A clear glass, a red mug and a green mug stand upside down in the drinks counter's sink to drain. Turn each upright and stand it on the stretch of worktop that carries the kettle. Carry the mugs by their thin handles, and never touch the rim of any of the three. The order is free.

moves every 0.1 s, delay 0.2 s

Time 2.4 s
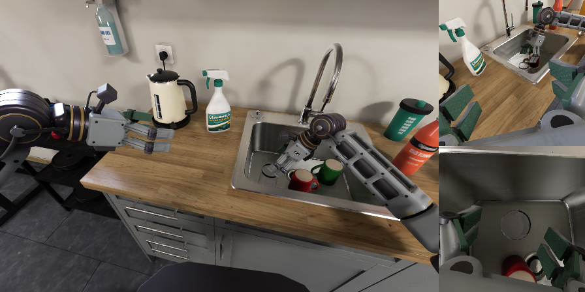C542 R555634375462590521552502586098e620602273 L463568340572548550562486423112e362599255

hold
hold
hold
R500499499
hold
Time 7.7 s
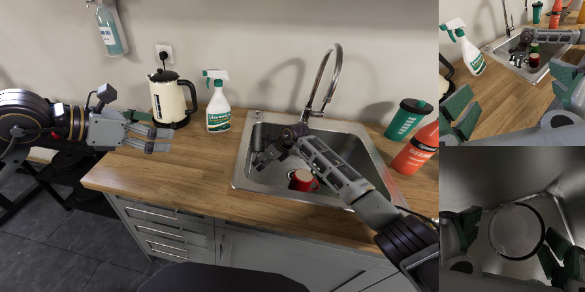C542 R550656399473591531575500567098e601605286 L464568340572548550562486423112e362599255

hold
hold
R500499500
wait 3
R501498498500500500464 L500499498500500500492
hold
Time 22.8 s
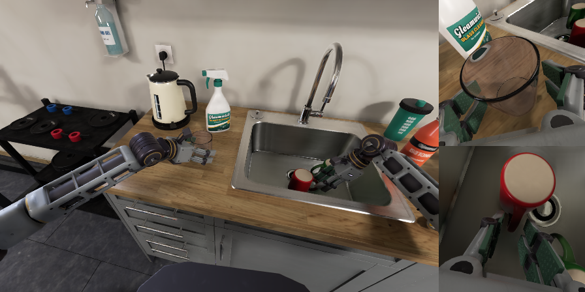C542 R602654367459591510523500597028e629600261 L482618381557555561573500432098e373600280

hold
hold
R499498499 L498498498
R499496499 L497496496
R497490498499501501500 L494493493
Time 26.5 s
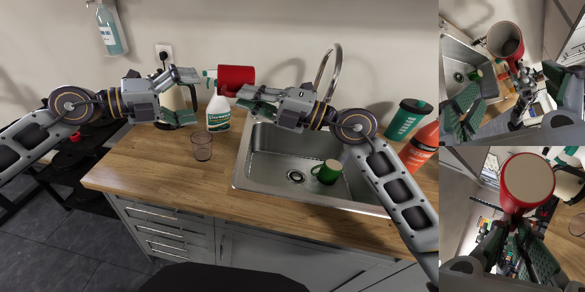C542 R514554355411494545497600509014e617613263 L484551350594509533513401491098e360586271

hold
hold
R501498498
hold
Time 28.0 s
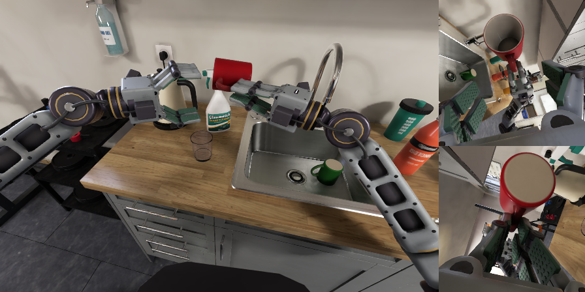C542 R512551354413490548492599507014e615614264 L485549350594506533508401494098e361587271

L520495505500500500464
L519497505
L515499503
L510499501
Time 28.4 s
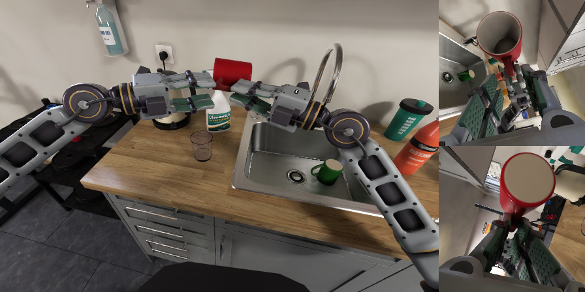C542 R512551354413490548492599506014e615614264 L492547352594506533508401494035e365587278

L507498500
L504498500
hold
L500499499
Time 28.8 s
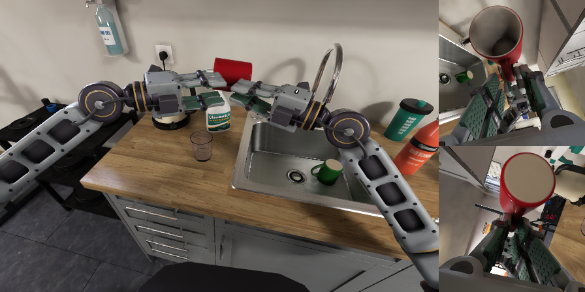C542 R512551354413490548492599507014e615614264 L496548353594506533508401494036e368588283

hold
L500498498500500500464
hold
hold
hold
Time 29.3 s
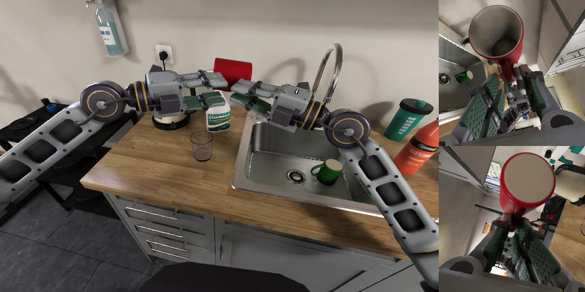C542 R512551354413490548492599507014e615614264 L497548354594506533508401494033e368589283

hold
hold
hold
hold
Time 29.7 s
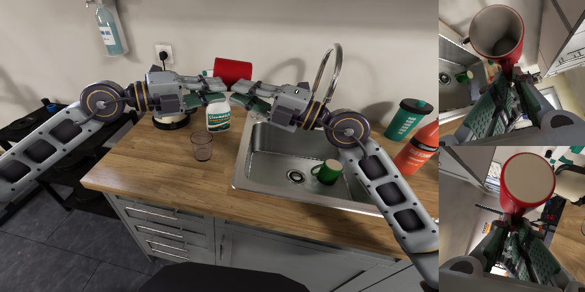C542 R512551354413489548492599507014e615614264 L497548354594506533508401494014e368588283

R501499498500501500522
hold
R502498498
R502499497
R504500496
R507501496500500499500 L500498499
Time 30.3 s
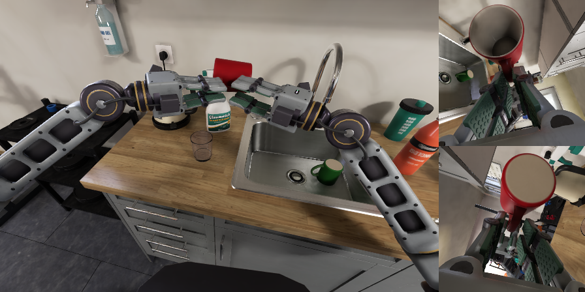C542 R512551354413490548492599506037e616614263 L497548354594507533509401495014e368588283

R511505496499501498500 L498500499502500501500
R514510496498502496500 L495502499502501503500
R516517497496504493500e513495488 L491504500502501506500
R516523499494506490500 L486508501502501510500
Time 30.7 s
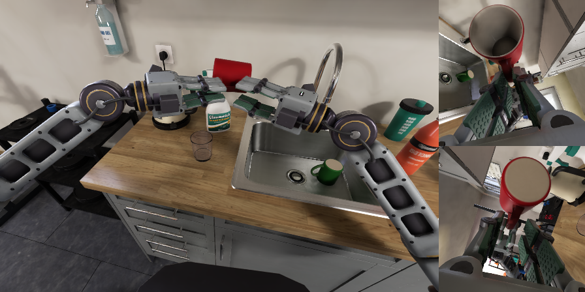C542 R515552353413491549493600506036e618614260 L496548354594507533510401494014e368588283

R516529503492508488500 L480512502503502514500
R515532505491509487500 L476514504503502516500
R516534507491510487500 L473516505504502517500
R517534509490510487500 L472517504504503518500
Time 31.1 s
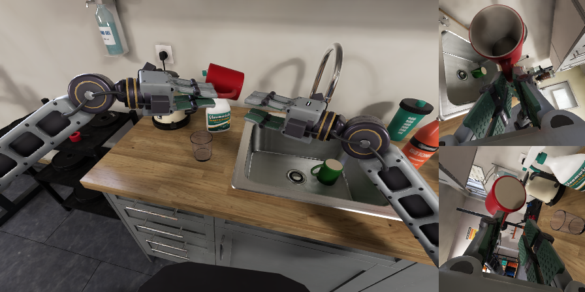C542 R522563353418508556507600497036e625610255 L490552355593521531525403492014e365584281

R518533509490511487500 L471518504504503518500
R518532509490511488500 L471519504504503518500
R519531509490512488500 L470519504504503518500
R520530510490512488500 L469519504504503518500
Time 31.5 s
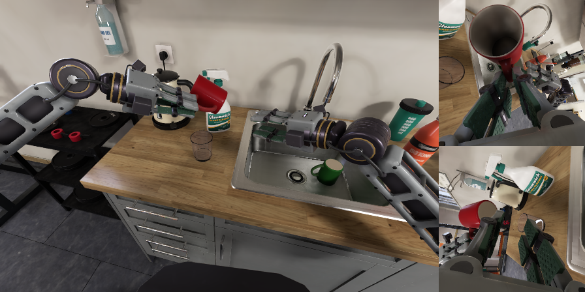C542 R530578357431532565525595480036e629606253 L478561357585544529549414486014e361578279

R521529511490512489500 L469519504505503518500
R521529511490513490500 L470520505505503518500
R522527510490513490500 L470521505505503518500
R523527510490513490500 L470522504504503519500
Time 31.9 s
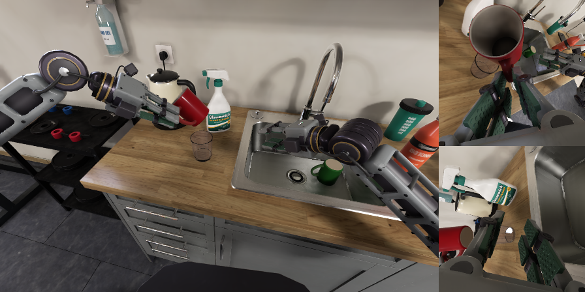C542 R538592362451552570535585461036e629605256 L464570359571565528570432479014e359573277

R522526511490513490500 L471522504505503518500
R522525511489513491500 L472522504505504518500
R523524511489514491500 L472523504505504518500
R523524510489514491500 L474523504505504518500
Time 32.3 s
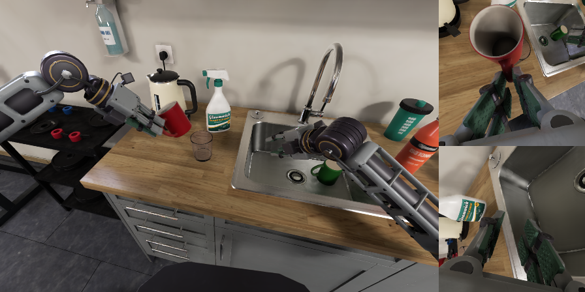C542 R548605368474568568537572442036e626605261 L450581362551581530585456472014e358570275

R522523510490514491500 L476524503505504517500
R522522511490514492500 L478524503505504516500
R523521511489513492500 L483523502504503513500
R523521510489513492500e487493521 L488521501503502509500
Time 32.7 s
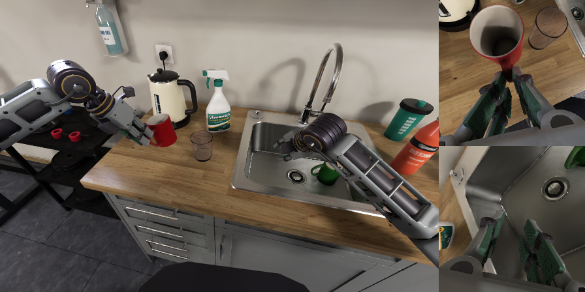C542 R558616373497581559532556424036e622605268 L439592364530590533592482465014e357569274

R523520510489514493500e492486522 L493518500502502506500
R524519511489514493500e494479524 L496514499502501503500
R525517511489514494500e494475525 L499508499501500501500
R526516510489514494500e492475524 L500503499
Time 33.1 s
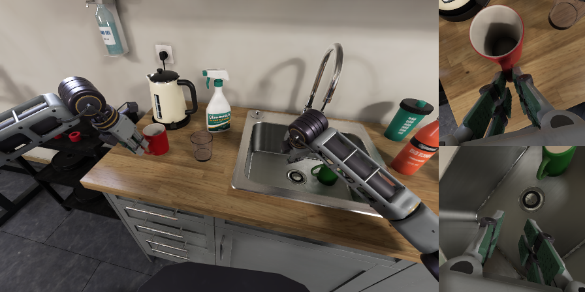C542 R568626378518589542520539410036e617601276 L432603366516592535592498461014e357570273

R527516510489514494500e489476524
R527515511489514495500e483481524 L501498498
R527512511489513495500e478486523
R527510510490512496500e477485523
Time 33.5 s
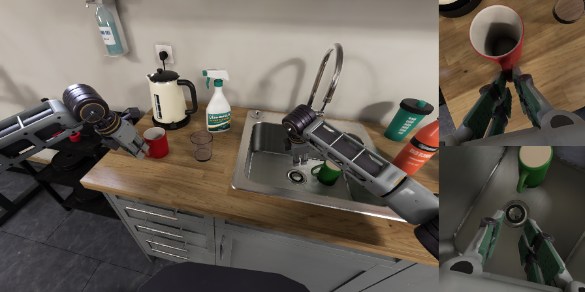C542 R579635383534592521503521402036e614591286 L432606366515592535592499461014e356570272

R525508508491511497500e478485520
R522506507492509497500
R516504505495506498500
R510501502497504499500
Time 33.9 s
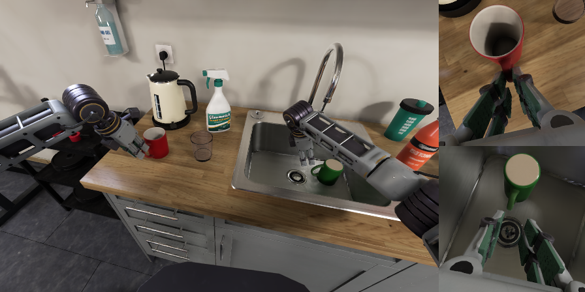C542 R591640388541591499484505401036e605584295 L432606366515592535592499461014e356570271

R506500500
hold
hold
hold
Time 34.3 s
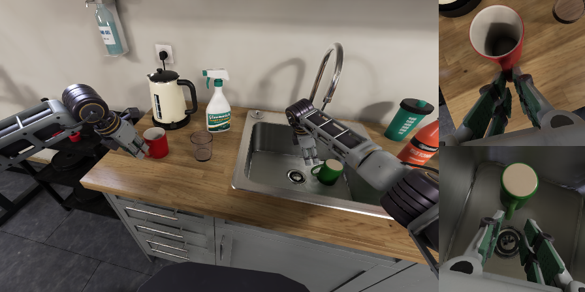C542 R595642390543590490478499403036e600582299 L432606365515592535592499461014e356570271

R501499498500501500500
L501497499
R500498499500500500500
hold
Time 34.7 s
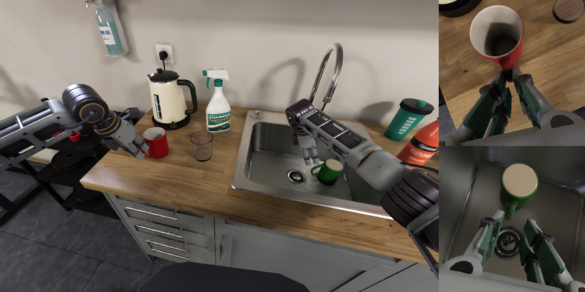C542 R596642390543590490477500403036e600582299 L432606366515592535592499461014e356570272

L501497499
R501499498
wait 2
L501500498
L501502498
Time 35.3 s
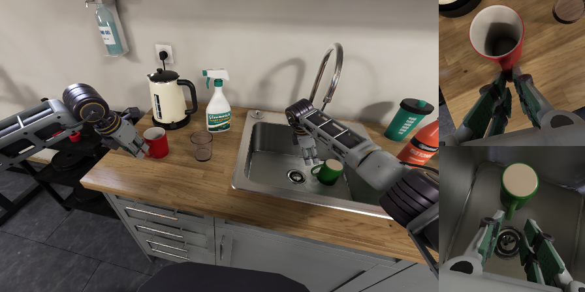C542 R595642390543590490477500403036e599582299 L432606366515592535592499461014e356570272

L500504498
L500506499
L501498499499500501500
hold
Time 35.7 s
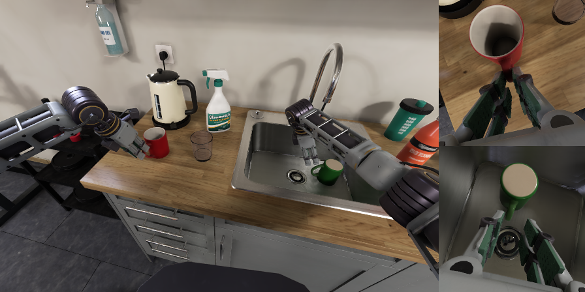C542 R595642390543590490477500403036e599582300 L432607366517591537592499461014e356570271

hold
hold
hold
hold
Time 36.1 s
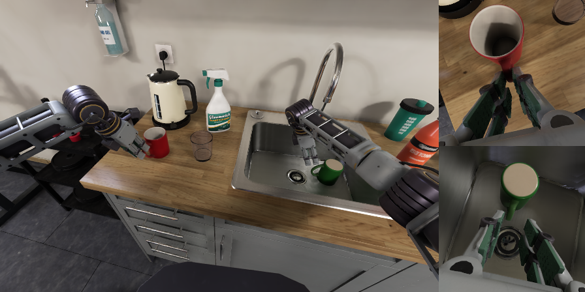C542 R595642390543590490477500403036e599582299 L432606366516592536592499461014e356570271

R504502499 L500499499500500501522
R507507500
R511513501 L501498499
R512517501501501500500
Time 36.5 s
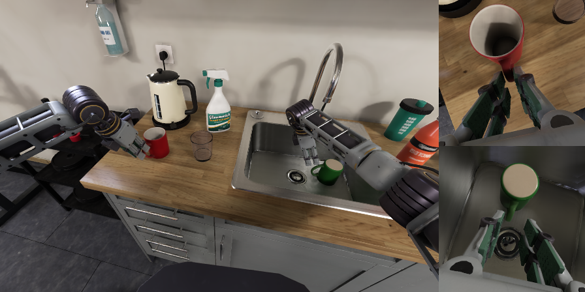C542 R597643390543590490477500403036e599582299 L432607366516592536592500461024e356570271

R511518499
R508516498
R506512498
R504507498
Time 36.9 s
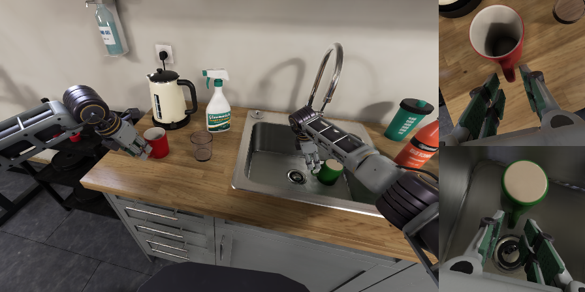C542 R601651391543590489476500403036e598584299 L432606366515592536592500461036e356570271

R502503498
hold
hold
hold
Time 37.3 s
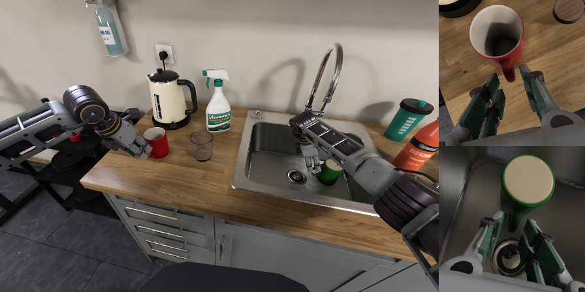C542 R602654391543590490476500403036e598585299 L432606366515592536592500461036e356570271

hold
hold
L500499499
hold
hold
hold
R500498499500500501464
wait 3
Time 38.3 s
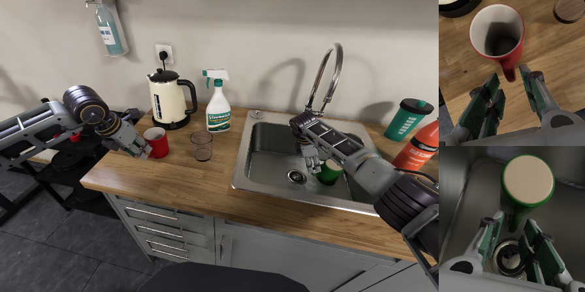C542 R602654391543590490476500403035e598585299 L432607366515592536592500461036e356570271

hold
hold
R501498498 L500497498
R500496498 L500494496
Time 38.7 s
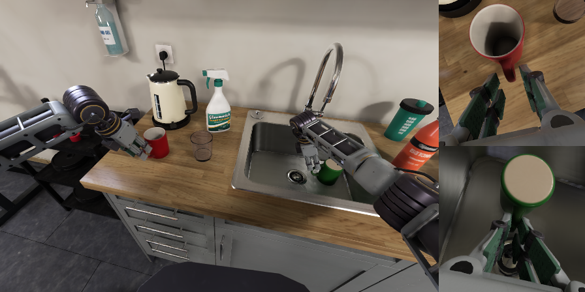C542 R602654391542590490476500403014e598585299 L432607366515592536592500461036e356570271

R497493498501499500500 L501489495500500499500
R493488497503497500500 L502484494499499498500
R486485496504495500500 L504481492498498496500
R480481495506493501500 L508479490497496493500
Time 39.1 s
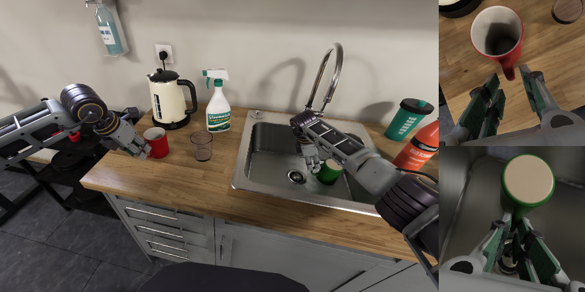C542 R601653391542590490477500403014e599585298 L432605365516592536592499461036e356569270

R473479495508490503500 L512478490497495490500
R469478494510488504500 L516479491496494487500
R466478493511487504500 L519481492495494486500
R466477492511486505500 L520483493495494485500
